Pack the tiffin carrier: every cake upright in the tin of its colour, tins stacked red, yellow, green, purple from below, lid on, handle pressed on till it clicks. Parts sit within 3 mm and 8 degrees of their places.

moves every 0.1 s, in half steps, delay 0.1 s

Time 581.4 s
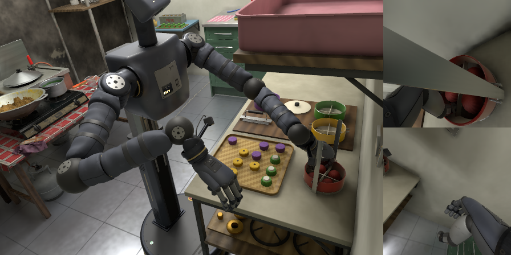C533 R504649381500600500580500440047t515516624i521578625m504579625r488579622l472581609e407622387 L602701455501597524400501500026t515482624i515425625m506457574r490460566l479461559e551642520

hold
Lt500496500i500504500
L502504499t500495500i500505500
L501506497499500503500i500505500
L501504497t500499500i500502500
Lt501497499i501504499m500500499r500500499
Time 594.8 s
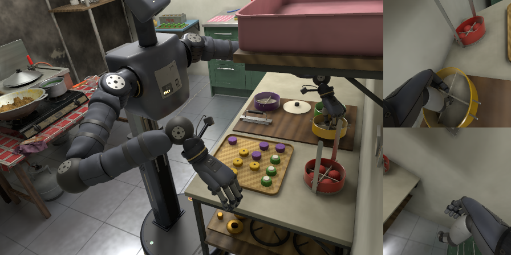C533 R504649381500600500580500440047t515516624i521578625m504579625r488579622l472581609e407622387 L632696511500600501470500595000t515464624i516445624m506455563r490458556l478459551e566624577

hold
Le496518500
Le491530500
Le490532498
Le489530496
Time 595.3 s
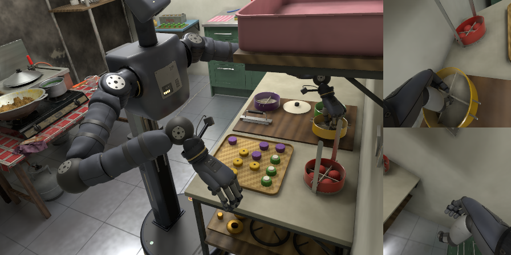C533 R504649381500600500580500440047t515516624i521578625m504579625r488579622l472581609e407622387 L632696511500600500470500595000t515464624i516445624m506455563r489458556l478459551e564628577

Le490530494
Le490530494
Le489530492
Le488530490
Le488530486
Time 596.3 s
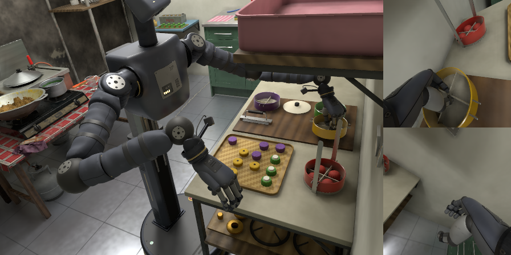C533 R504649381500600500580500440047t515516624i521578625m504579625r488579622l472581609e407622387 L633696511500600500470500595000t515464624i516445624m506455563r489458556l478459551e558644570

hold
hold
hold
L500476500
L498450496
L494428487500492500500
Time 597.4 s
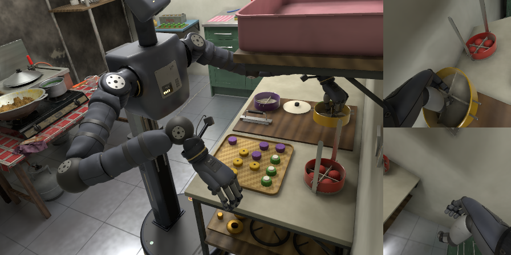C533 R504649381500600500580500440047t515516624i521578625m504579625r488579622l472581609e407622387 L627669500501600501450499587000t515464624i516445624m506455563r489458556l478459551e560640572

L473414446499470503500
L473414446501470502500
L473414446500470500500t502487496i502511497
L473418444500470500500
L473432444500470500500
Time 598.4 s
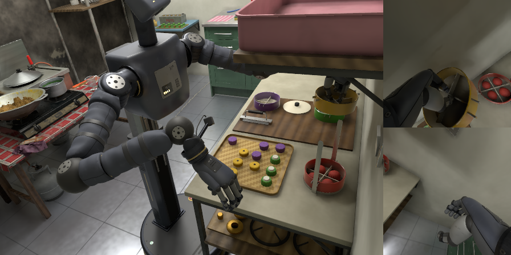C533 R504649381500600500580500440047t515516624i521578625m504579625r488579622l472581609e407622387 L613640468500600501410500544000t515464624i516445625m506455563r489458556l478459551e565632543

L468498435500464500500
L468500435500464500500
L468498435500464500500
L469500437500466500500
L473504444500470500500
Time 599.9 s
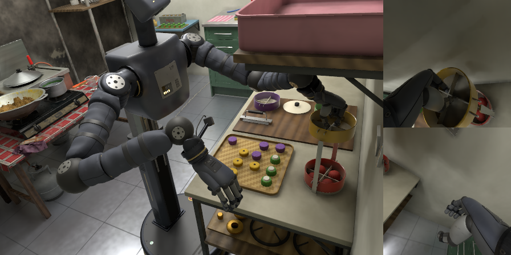C533 R504649381500600500580500440047t515516624i521578625m504579625r488579622l472581609e407622387 L601649444505600501400505497000t515464624i516445625m506455563r489458556l478459551e554633516

L501540502e498516510
L501546502e497518513
L498562501e492528511
L498582501e486536512
L500592500e483538511
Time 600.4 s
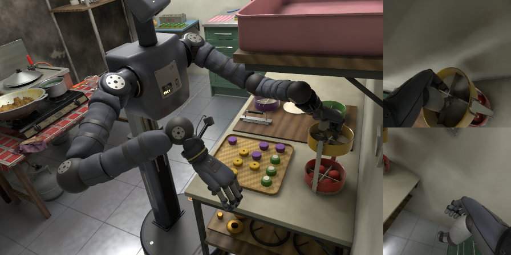C533 R504649381500600500580500440047t515516624i521578625m504579625r488579622l472581609e407622387 L601664444505600501400505497000t515464624i516445625m506455563r489458556l478459551e552639518

L500596500e482534509
L498590501
L498570501
L498550501
L500532500
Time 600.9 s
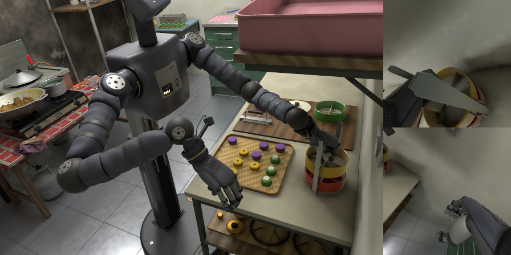C533 R504649381500600500580500440047t515516624i521578625m504579625r488579622l472581609e407622387 L601687444505600501400505497000t515464624i516445625m506455563r489458556l478459551e548647520

L500522500
hold
L498502501
hold
hold
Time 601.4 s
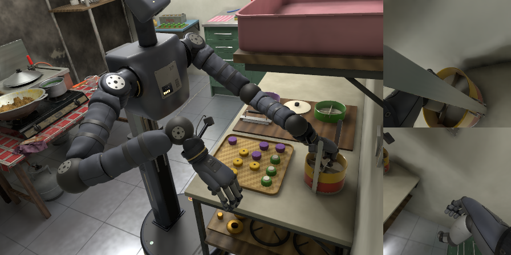C533 R504649381500600500580500440047t515516624i521578625m504579625r488579622l472581609e407622387 L601691444505600501400505497001t515465624i516443625m506455563r489458556l478459551e547648520

L500502500t501491497i501508497
Lt500497499i500503499
Lt500501500i500499500
Lt500502500i500498500
Lt500503500i499497500
Lt500504500i499496500
Lt500514500i499485500m500502503r500501502l500501501
Lt500524500i499481500m500501503r500502506l501502506
Lt500525500m500501507r500500505
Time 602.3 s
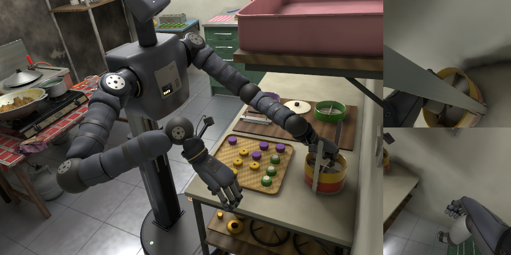C533 R504649381500600500580500440047t515516624i521578625m504579625r488579622l472581609e407622387 L601691444505600501400505497025t515481624i515427625m506456566r490459560l478460555e547647520

Lt500520499i500492500m500501507r500501503l501501503
Lt500513499m500500506r500500502l500500502
Lm500500504r500500502l500500502
Lt500501500r500500502
Lt500498501m500500502r500500502l501500502
Lt500496501r500500502
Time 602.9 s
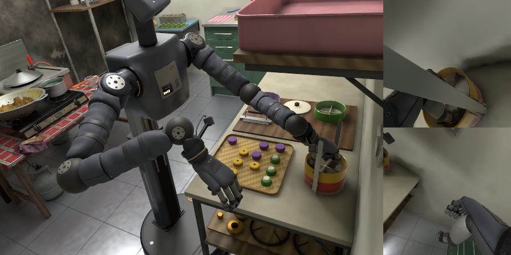C533 R504649381500600500580500440047t515516624i521578625m504579625r488579622l472581609e407622387 L601691444505600501400505497042t515496623i515422625m506457573r490459564l478461558e547647520

Lt500494501r500500502
Lt499493501r500501501
Lt499492501
Lt500492500
Lt500492500
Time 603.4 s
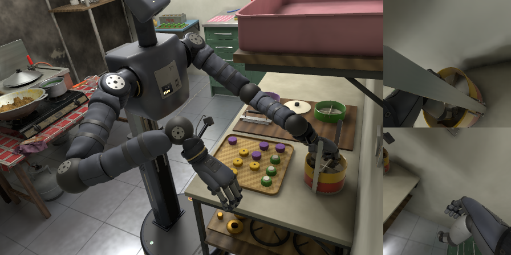C533 R504649381500600500580500440047t515516624i521578625m504579625r488579622l472581609e407622387 L601691444505600501400505497035t515489624i515422625m506457574r490460566l479461560e547647519

Lt500493500
hold
Lt500496500
hold
L503498501
L503478501
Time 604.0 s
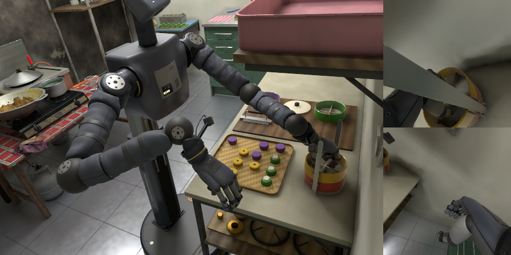C533 R504649381500600500580500440047t515516624i521578625m504579625r488579622l472581609e407622387 L601690444505600501400505497029t515483624i515422625m506457574r490460566l479461560e547647520

L499452503t501500500
L484428508497500499500t500501500
L466422517496502500500t500502500
L437450531490502503500e508520543
L411484542487502504500e495542558
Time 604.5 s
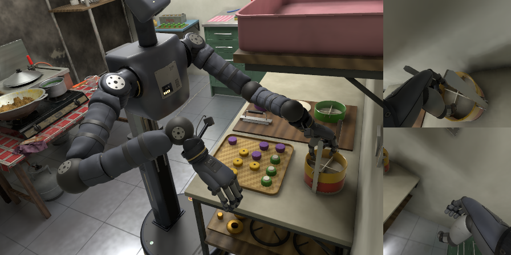C533 R504649381500600500580500440047t515516624i521578625m504579625r488579622l472581609e407622387 L591675448504600495400504498030t515484624i515422625m506457574r490460566l479461560e550648525

L399504548487502506500e484552562
L399510548487502506500
L400524545487502506500
L401538544487502506500
L405550542487502506500
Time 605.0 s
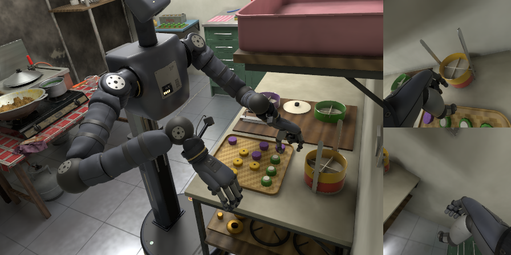C533 R504649381500600500580500440047t515516624i521578625m504579625r488579622l472581609e407622387 L567679459500599484400500500030t515484624i515422625m506457574r490460566l479461560e542662542

L409554542488502504500e459542565
L413554541488502504500e460534564
L418552536489504505500
L434542528491502504500
L454528520495500503500
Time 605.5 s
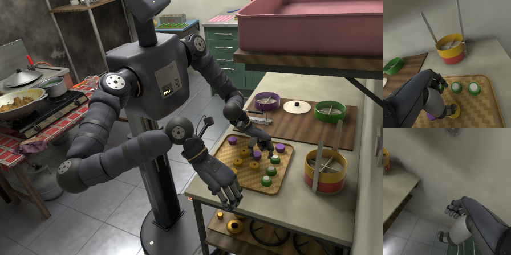C533 R504649381500600500580500440047t515516624i521578625m504579625r488579622l472581609e407622387 L544693468497596474400497502030t515484624i515422625m506457574r490460566l479461560e531672557

L477514512
hold
hold
hold
L500520500498502501500
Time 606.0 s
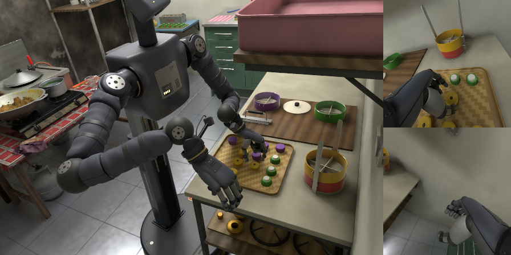C533 R504649381500600500580500440047t515516624i521578625m504579625r488579622l472581609e407622387 L542695469496596473400496502030t515484624i515422625m506457574r490460566l479461560e529673559

L499538498
L500544500
L500538500e497500508
L500524500
hold
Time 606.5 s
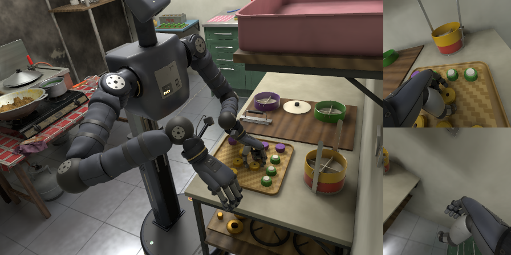C533 R504649381500600500580500440047t515516624i521578625m504579625r488579622l472581609e407622387 L541704469496596472400496503030t515484624i515422625m506457574r490460566l479461560e527673562

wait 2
Lt500495500i500505500
hold
Lt500495500i500505500
Lt500496500i500505500
Lt500499500i500501500
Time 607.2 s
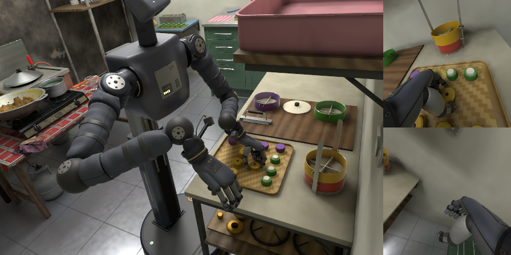C533 R504649381500600500580500440047t515516624i521578625m504579625r488579622l472581609e407622387 L541704469496596472400496503023t515480625i515427625m506457574r490460566l479461560e527673562

Lt500497499i500504499m500500498r500500499l500500499
Lm500500497r500500497l500500497
Lt500495499i500505499m500500497
L500488500m500500497r500500497
L500464500i501504500m500500497r500499498l500499498
L510442497
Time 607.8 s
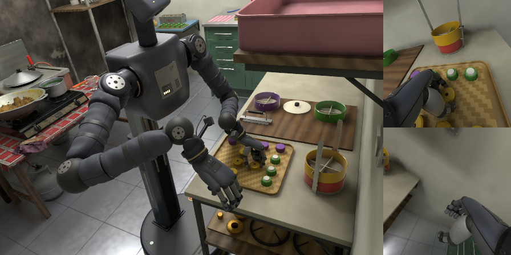C533 R504649381500600500580500440047t515516624i521578625m504579625r488579622l472581609e407622387 L541702469496596472400496503022t515480624i515428625m507457570r490460562l479461557e528673562

L526430494
L549432487e539478470
L576440478e548472470
L594450474e548468470
L599452474500498500500e543466470
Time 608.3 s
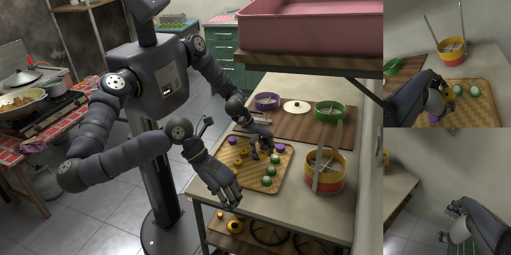C533 R504649381500600500580500440047t515516624i521578625m504579625r488579622l472581609e407622387 L554685466496596472400496503021t515479624i515428625m507457569r490459561l478460555e538667554

L597452475e543464470
L595452475
L596454473
L598458467
L593470454499498498500
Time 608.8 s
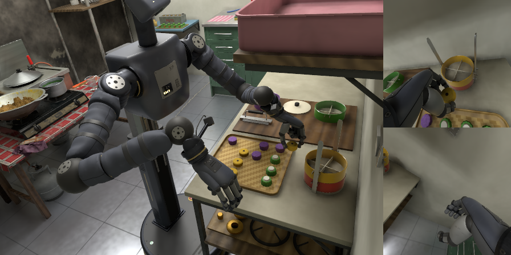C533 R504649381500600500580500440047t515516624i521578625m504579625r488579622l472581609e407622387 L581673458495596472400496502021t515479624i515428625m507457569r490459561l478460555e548657545

L583488437
L567508423e512462429
L549526413
L531532422
L517530440
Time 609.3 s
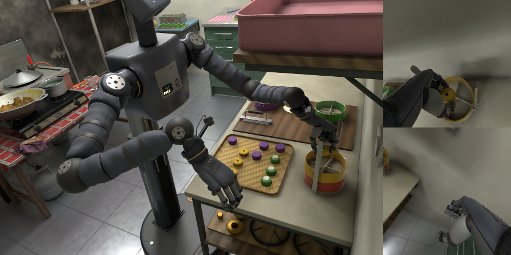C533 R504649381500600500580500440047t515516624i521578625m504579625r488579622l472581609e407622387 L599673440495596473400496501021t515479624i515429625m507457569r490459561l478460555e551648526

L509520464
hold
hold
Lt501496500i500504499m500500499r500500499
hold
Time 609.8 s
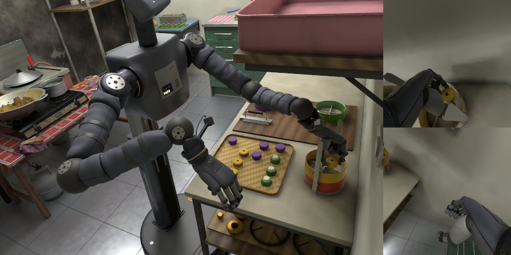C533 R504649381500600500580500440047t515516624i521578625m504579625r488579622l472581609e407622387 L601677433496596472400496501021t515479624i515429625m507457569r490459561l478460555e549646522

hold
hold
L500502500
hold
hold
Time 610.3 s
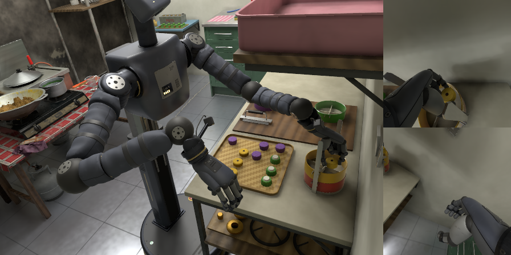C533 R504649381500600500580500440047t515516624i521578625m504579625r488579622l472581609e407622387 L601677433496596472400497501020t515478624i515429625m507457568r490459561l478460555e549646522

hold
L497518499
L498538501
L498550501
L500550500
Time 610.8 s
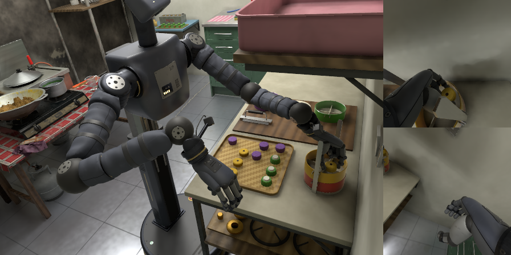C533 R504649381500600500580500440047t515516624i521578625m504579625r488579622l472581609e407622387 L601684433496596472400496501020t515478624i515429625m507457568r490459561l478460555e548648522

L500540500500498500500
L499526503
L498512501500500500500
hold
hold
